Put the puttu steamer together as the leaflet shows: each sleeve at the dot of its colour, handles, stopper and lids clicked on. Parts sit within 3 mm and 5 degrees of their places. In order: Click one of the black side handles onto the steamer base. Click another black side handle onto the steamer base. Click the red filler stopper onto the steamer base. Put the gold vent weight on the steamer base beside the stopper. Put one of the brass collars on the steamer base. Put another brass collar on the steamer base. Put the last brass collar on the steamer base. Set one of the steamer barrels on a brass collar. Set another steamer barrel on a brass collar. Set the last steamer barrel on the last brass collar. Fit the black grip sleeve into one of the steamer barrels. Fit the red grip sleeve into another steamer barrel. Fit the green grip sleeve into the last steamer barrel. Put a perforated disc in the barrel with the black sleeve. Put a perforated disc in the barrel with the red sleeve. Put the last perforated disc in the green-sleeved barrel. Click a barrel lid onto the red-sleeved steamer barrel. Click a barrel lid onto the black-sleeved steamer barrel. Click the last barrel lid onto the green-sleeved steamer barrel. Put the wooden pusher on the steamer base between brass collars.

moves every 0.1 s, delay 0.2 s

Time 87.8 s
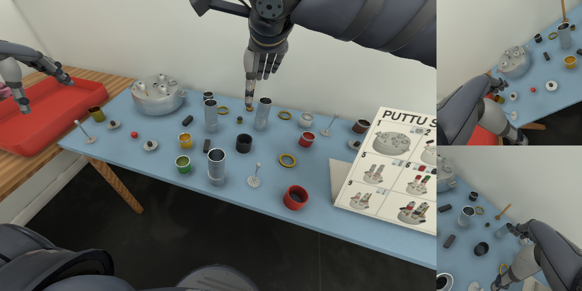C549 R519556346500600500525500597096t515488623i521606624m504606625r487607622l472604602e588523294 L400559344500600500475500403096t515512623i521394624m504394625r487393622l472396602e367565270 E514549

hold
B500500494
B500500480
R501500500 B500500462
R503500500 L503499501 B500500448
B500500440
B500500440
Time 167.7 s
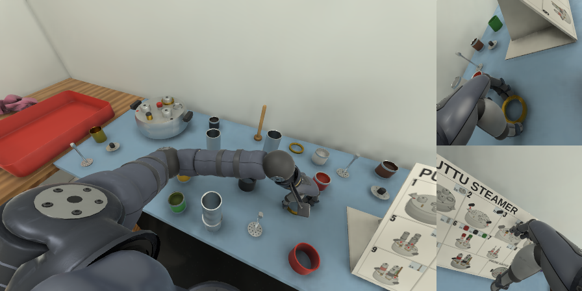C545 R639575257500600500557500582096t515488623i521606624m504606625r487607622l472604602e619552161 L561631319501600500401500483053t515491624i524423625m506424625r490460558l479460553e462602336 E535545

L500498500
L500496500
L500493500t501489499r500498499
L499486500
L498478501
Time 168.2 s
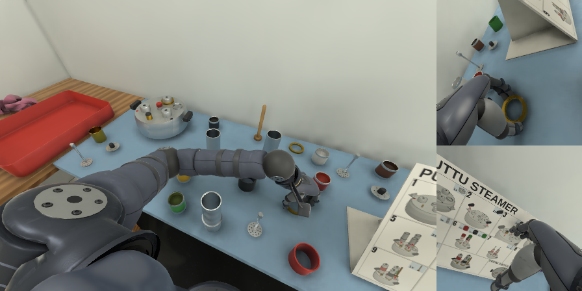C545 R639575257500600500557500582096t515488623i521606624m504606625r487607622l472604602e619552161 L561630318501600500402501483053t515490624i524422626m506423625r490459556l478458551e462602336 E535545

L494470504501499500500
L489466508500498500500
L482467513500497500500i499506499
L477469517500496500500
L473473519500496500500
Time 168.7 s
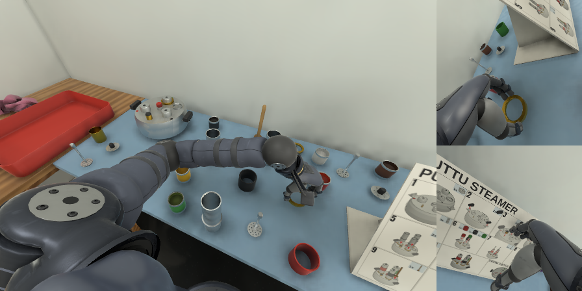C545 R639575257500600500557500582096t515488623i521606624m504606625r487607622l472604602e619552161 L559618320501600500402501481053t515490624i524423626m506423625r490457556l478458551e462597340 E535545

L470477520500495501500
L469480522500495501500
L468482523500495500500e467484504
L467485523500495500500e464484502
L467486523500495500500
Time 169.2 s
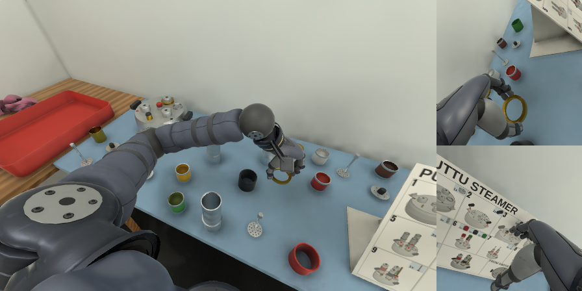C545 R639575257500600500557500582096t515488623i521606624m504606625r487607622l472604602e619552161 L544604331501600500404501473053t515490624i524423625m506423625r490457556l478458551e450589344 E535545

L466488524500495501500
L466489524500494501500
L466490524500494500500
L466491524500495500500
L466492524499495500500
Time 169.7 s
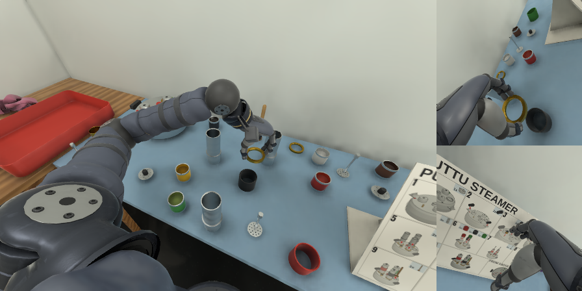C545 R639574257500600500557500582096t515488623i521606624m504606625r487607622l472604602e619552161 L526597343500600501407501463053t515490624i524423625m506423625r490457556l478458551e430581343 E535545

L466492525499494500500
L465493525500494501500
L465494525500495501500
L465495524500495500500
L465495524500494500500t499489500
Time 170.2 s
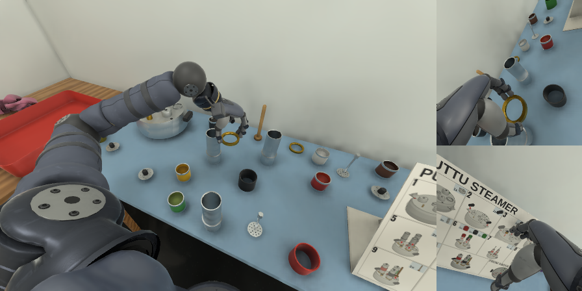C545 R639574257500600500557500582096t515488623i521606624m504606625r487607622l472604602e619552161 L508592357500600500411500454053t515490624i524423625m506423625r490457556l478458551e411572336 E535545

L465495524500494500500
L466496525500494500500
L465497525501494500500
L465497525501494500500
L465497525500494500500
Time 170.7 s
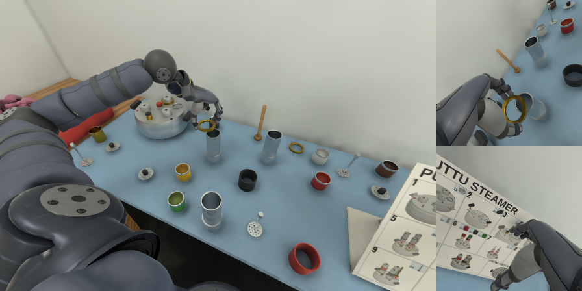C545 R639574257500600500557500582096t515488623i521606624m504606625r487607622l472604602e619552161 L489590370501600500416500445053t514491625i524423625m506423625r490457556l478458551e397561326 E535545

L465499525500495501500t502489499i499505500
L465499525500495501500
L465499524500494500500
L465499524500494500500
L465500524500494500500
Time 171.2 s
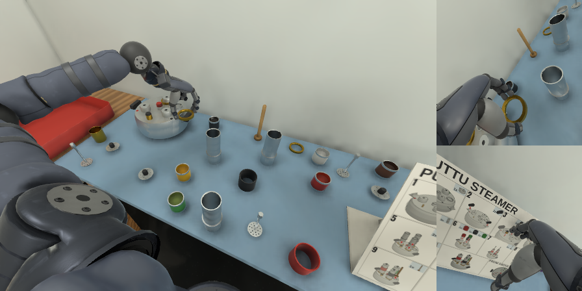C545 R639575257500600500557500582096t515488623i521606624m504606625r487607622l472604602e619552161 L470589383500600500422500437053t515490625i524423626m506423625r490457556l478458551e390550318 E535545

L465501525500494500500
L465501525501494500500
L465502525500495501500
L465502524500495501500
L466503524500494500500
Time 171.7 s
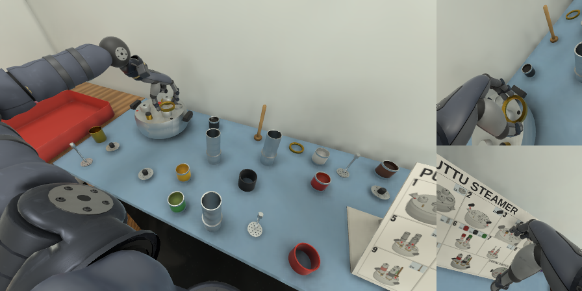C545 R639574257500600500557500582096t515488623i521606624m504606625r487607622l472604602e619552161 L451589397501600500430501429053t515490624i523422626m506423625r490457556l478458551e388546315 E535545

L466503525501494500500
L466505524501494500500
L466506524500494501500t499489499
L468509523500495501500
L472512521500496500500
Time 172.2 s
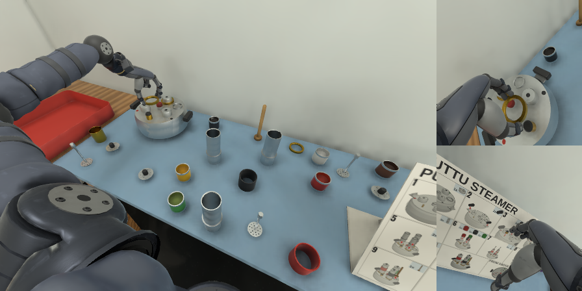C545 R639574257500600500557500582096t515488623i521606624m504606625r487607622l472604602e619552161 L432591410501600501438501422053t515490624i523422626m506423625r490457556l478458551e390550318 E535545

L481517513500497500500
L491518506
L497511502501499501500
L499503500
hold
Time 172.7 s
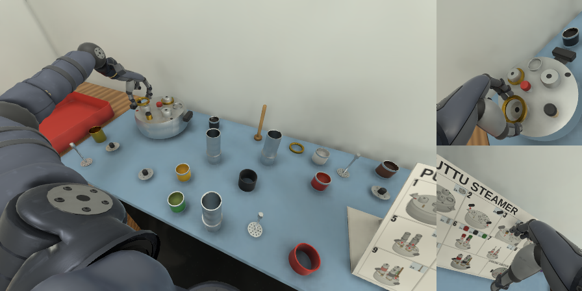C545 R639574257500600500557500582096t515488623i521606624m504606625r487607622l472604602e619552161 L420599419501600500443500418053t514490624i523423626m506423625r490457556l478458551e394557322 E535545

hold
L502503501499500499500
L503505502498501499500
L502507502499501499500
L501508501t502489500
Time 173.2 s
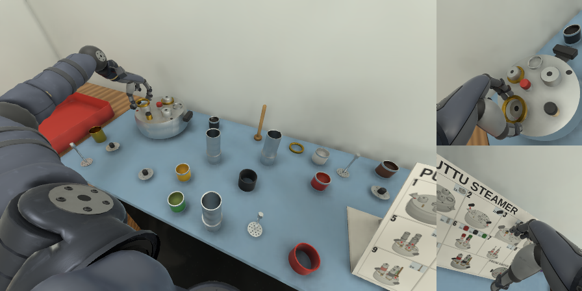C545 R639574257500600500557500582096t515488623i521606624m504606625r487607622l472604602e619552161 L420600419501600500443501418053t514490624i523423626m506423625r490457556l478458551e394557323 E535545

L500509500
L500510499
R500500500 L500512499
L500511500
L500507500
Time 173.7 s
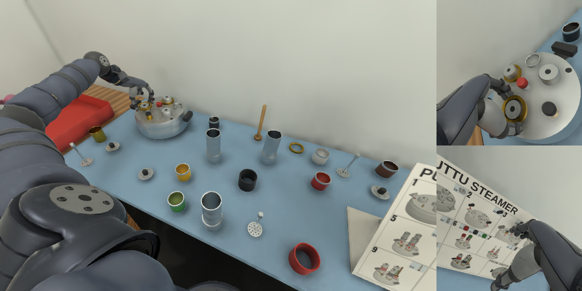C545 R639574257500600500557500582096t515488623i521606624m504606625r487607622l472604602e619552161 L420605420501600499443500418053t515490625i523423626m506423625r490457556l478458551e394559323 E535545

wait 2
L500500500t500492499i500504499m500504499
Lt500497500i500501500m500501500
Lt500501500i500499500m500499500
Lt500502500i500498500m500498500
Lt500503500i500497500m500496500
Lt500504500i500495500m500496500
Lt500504500i500492500m500492500r500502504l500501501
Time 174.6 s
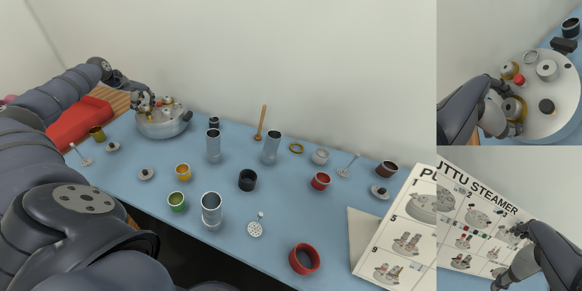C545 R639575257500600500557500582096t515488623i521606624m504606625r487607622l472604602e619552161 L420608420501600499443500418056t515492625i524421626m506421625r490457556l478458551e394559323 E535545

Lt500501500r500501504l501502505
L500498500t500499500r500502507l500501504
L500488500t500498500r500500504l500501503
L502475500r500500503l500500502
L508464498500499500500r500500502
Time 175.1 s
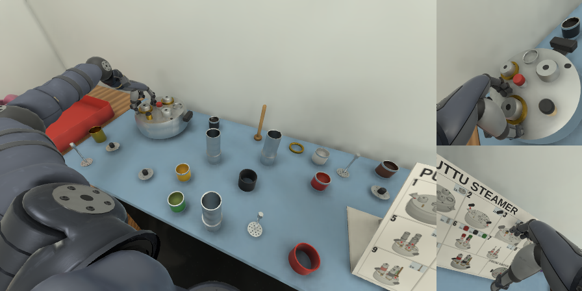C545 R639575257500600500557500582096t515488623i521606624m504606625r487607622l472604602e619552161 L420608420501600499443500418068t515496625i524413626m506413625r490459560l479460555e394559323 E535545

L518459495499497500500r500500502l500500502
L531463492499495500500r500500502
L543472490500494500500r500500502l500500502
L549479489500494500500r500501501
L551483488500493500500r500501501e508504509
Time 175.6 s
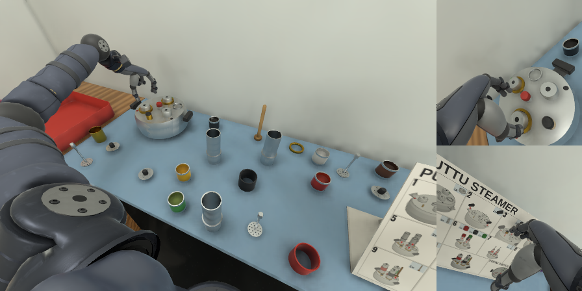C545 R639574257500600500557500582096t515488623i521606624m504606625r487607622l472604602e619552161 L428590418502600499446500416067t515494625i524412626m506413625r490459564l478460558e395558324 E535545

L553486488500493500500l501501501
L553488487500493500500
L553491487500492500500
L553492488500492500500
L554494488500493500500
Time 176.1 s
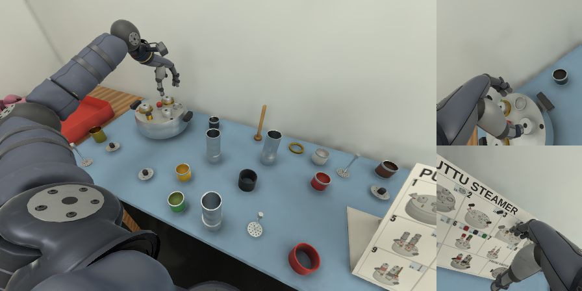C545 R639575257500600500557500582096t515488623i521606624m504606625r487607622l472604602e619552161 L455582412501600500457500410067t515494625i524412626m506413625r490460566l479461560e400561329 E535545

L554495487500493500500
L554496487500493500500
L554498487499492500500
L554499487499492500500
L554500488500493500500e544502516
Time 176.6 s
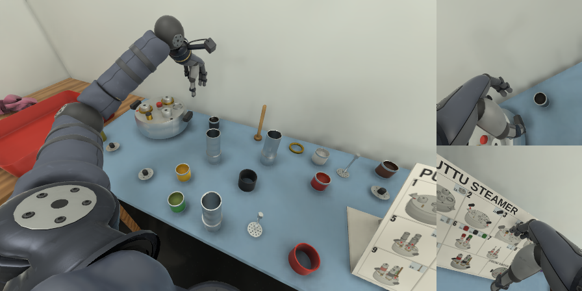C545 R639575257500600500557500582096t515488623i521606624m504606625r487607622l472604602e619552161 L484578405501600500471500404067t515494625i524412626m506413625r490460566l479461560e418568341 E535545

L554502488500493500500e546499514
L553503487500493500500
L553505487500493500500
L554506487500492501500
L554508487500492501500
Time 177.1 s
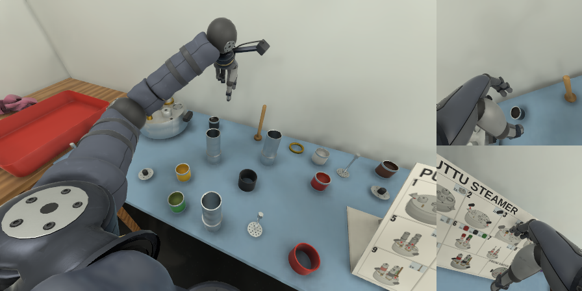C545 R639575257500600500557500582096t515488623i521606624m504606625r487607622l472604602e619552161 L513579398501600499485500401067t515494625i524412626m506413625r490460566l479461560e443569349 E535545

L553510487501493500500
L552513488500493500500
L551514488500493500500
L550517488501493500500e546497489
L549522488501493500500
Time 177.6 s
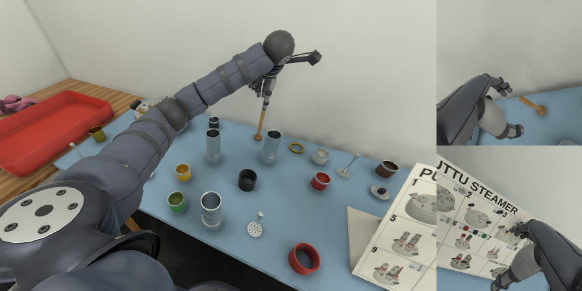C545 R639575257500600500557500582096t515488623i521606624m504606625r487607622l472604602e619552161 L542584391500600499499499400067t515494625i524412626m506413625r490460566l479461560e470570349 E535545

L547525489500493500500
L545530489500494499500
L541535490501495499500
L535540491501495500500
L526544494500496500500
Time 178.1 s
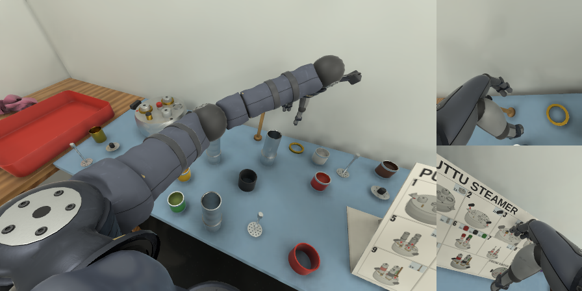C545 R639575257500600500557500582096t515488623i521606624m504606625r487607622l472604602e619552161 L568596385500600499512499401067t515494625i524412626m506413625r490460566l479461560e495570340 E535545

L518545496e519508484
L510539498500499499500e509506491
L504528500e504504496
L500515500e501502500
hold
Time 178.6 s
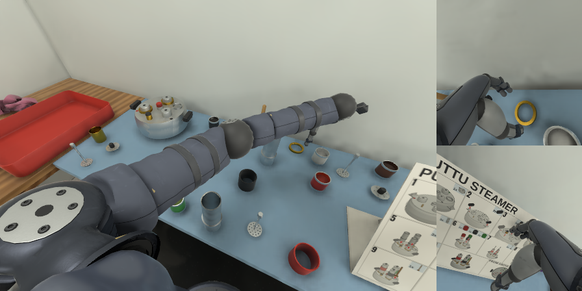C545 R639575257500600500557500582096t515488623i521606624m504606625r487607622l472604602e619552161 L581618382500600499518499402067t515494625i524412626m506413625r490460566l479461560e509573330 E535545

hold
hold
L499507500t500502500i500498500m500497500
L499514499501500500500e500502501
L499518499m500498500e501500501
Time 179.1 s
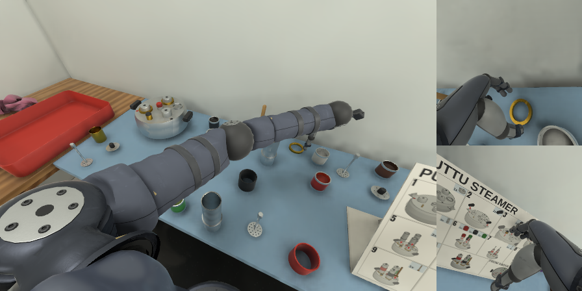C545 R639575257500600500557500582096t515488623i521606624m504606625r487607622l472604602e619552161 L581622382500600499518499402067t515494625i524412626m506413625r490460566l479461560e509574330 E535545

L499518500e502501500
L499516500e503502498
L500512500501500500500e503502498
L500506499e502500500
hold
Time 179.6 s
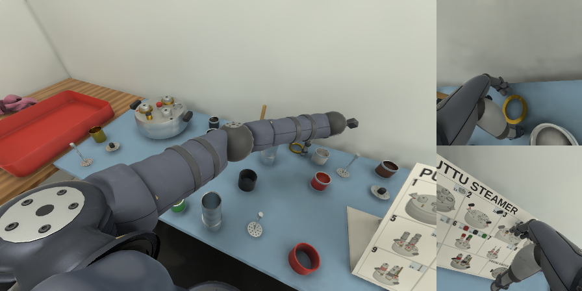C545 R639575257500600500557500582096t515488623i521606624m504606625r487607622l472604602e619552161 L581631382500600500518500402071t515496625i524411626m506410625r490460566l479461560e509575329 E535545

L500505500
L500505500500500501500
Lt501501500
hold
Lt501496500i500502500m500504500
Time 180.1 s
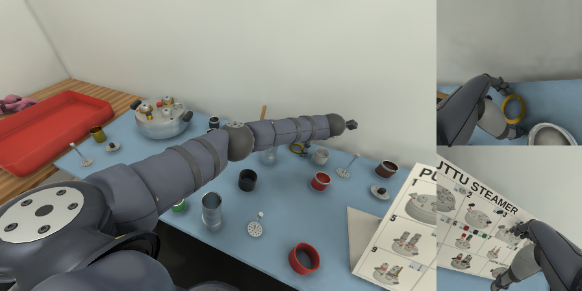C545 R639575257500600500557500582096t515488623i521606624m504606625r487607622l472604602e619552161 L581631382500600501518501402070t514496624i524411626m506410625r490460566l479461560e510574330 E535545

Lt501495500i500503500m500505500
hold
Lt501495500i500503499m500505500
Lt501494500i500503499m500505500
Li500504500m500505500
Li500506500m500505500
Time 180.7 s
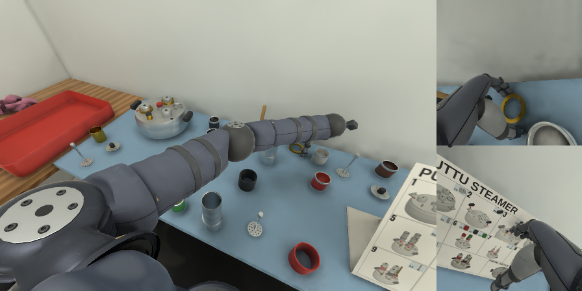C545 R639575257500600500557500582096t515488623i521606624m504606625r487607622l472604602e619552161 L581631382500600501518501402065t514495624i524414626m506415625r490460566l479461560e510574330 E535545

Lt501494500m500505500
Li500505500m500505500
Lt501499500i500505500m500505500
Li500505500
Li500505500m501500500
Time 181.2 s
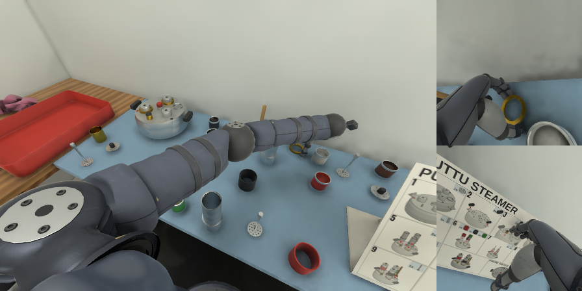C545 R639575257500600500557500582096t515488623i521606624m504606625r487607622l472604602e619552161 L581631382500600501518501402057t514493624i524421625m506421625r490460566l479461560e510574330 E535545

Li500505500
Lm500498500
Lt500494501i500501500m500501500
Lt501489501i499503500m500504500r500500498l500499498
Lt501485500i499505499m500506499r500500497l501500497
Lt501485499i499506499l501500497
L499505501m500505499r500500497l501500497
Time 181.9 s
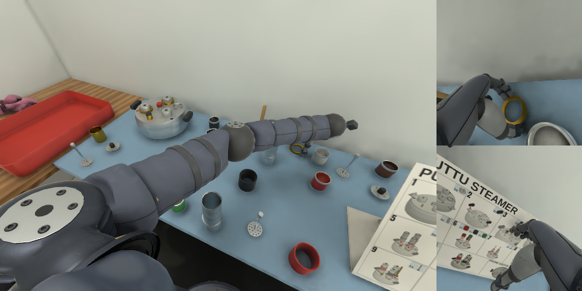C545 R639575257500600500557500582096t515488623i521606624m504606625r487607622l472604602e619552161 L582631382500600501518501402055t514493625i524424626m507423625r490460565l479461559e510574330 E535545

Li500506499r500500497
Ll500500498
Lr500500497l500500498
hold
Lr500499497l500499498
L499503501
Lt501487499l500499498
L499501501t501488500i499505500r499499498e499496502
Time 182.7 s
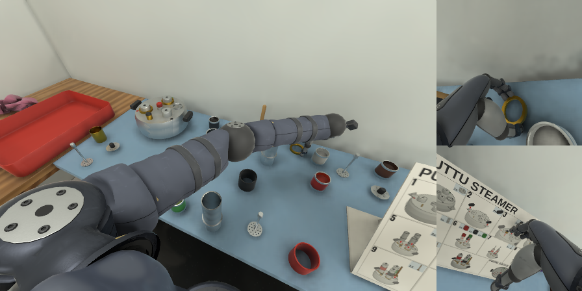C545 R639575257500600500557500582096t515488623i521606624m504606625r487607622l472604602e619552161 L581631382500600501518501402053t514493624i524425625m507424625r491460558l479460553e510574330 E535545

L499500501l500499499
L499499501r499499499
L499498500
L500496500m499504499r500498499
L500493500
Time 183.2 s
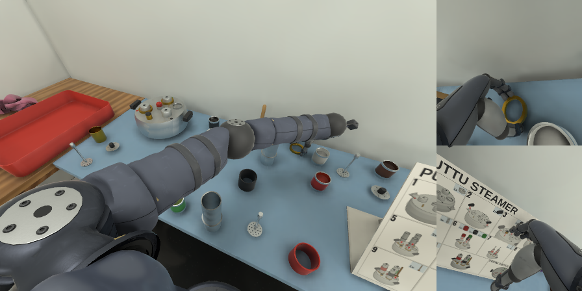C545 R639574257500600500557500582096t515488623i521606624m504606625r487607622l472604602e619552161 L581631382500600501518501402053t515492624i524424626m507424625r490459556l478459551e509573330 E535545

L500486500
L500478500
L499470500
L497466500500501500500
L493462501500502500500t500490499
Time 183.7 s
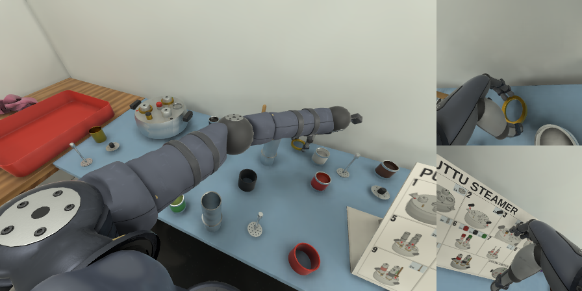C545 R639574257500600500557500582096t515488623i521606624m504606625r487607622l472604602e619552161 L581623382500600501518501402053t515492624i524424626m506424625r490457556l478459551e508570331 E535545

L489462502499503500500e484481515
L484463504499504500500e478481517
L479465505500505500500
L475468505500507500500
L472472506500508500500
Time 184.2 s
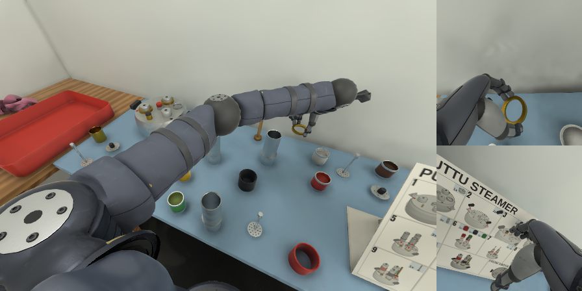C545 R639575257500600500557500582096t515488623i521606624m504606625r487607622l472604602e619552161 L575604383500600501513501401053t515492624i524424626m506424625r490457556l478459551e501562338 E535545

L469475506499509500500
L467477507499509501500
L465480508500509501500
L464483507500510500500e457494511
L463486508499510500500e456493509
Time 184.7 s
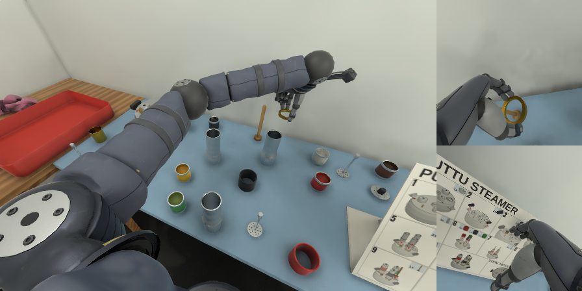C545 R639575257500600500557500582096t515488623i521606624m504606625r487607622l472604602e619552161 L559590386500600501497501400053t515492624i524424626m506424625r490457556l478459551e482557348 E535545

L463487508499510500500
L462489508499511500500
Re500499500 L462490508499511500500e458505501
L461492508500511500500
L460494508500510500500
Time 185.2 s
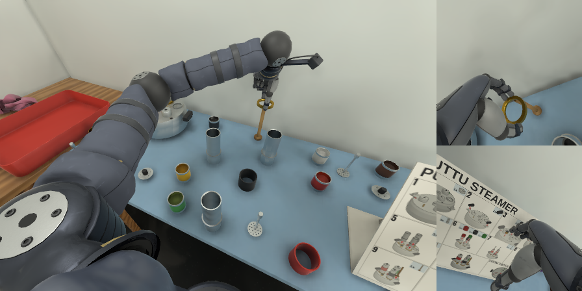C545 R639574257500600500557500582096t515488623i521606624m504606625r487607622l472604602e619552161 L539582390500600501478501403053t515492624i524424626m506424625r490457556l478459551e459554352 E535545

L460495508500510500500
L461496509499511500500
L461497509499511501500
L460498508500511500500
L460499508500511500500
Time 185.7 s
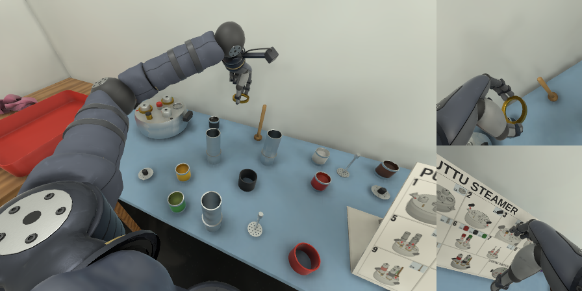C545 R639574257500600500557500582096t515488623i521606624m504606625r487607622l472604602e619552161 L518580395500600500459500409053t515492624i524424626m506424625r490457556l478459551e437557349 E535545

L460499508500511500500
L461501508500511500500e468496485
L461502509500510500500
L460502509499510500500
L460503508499511500500
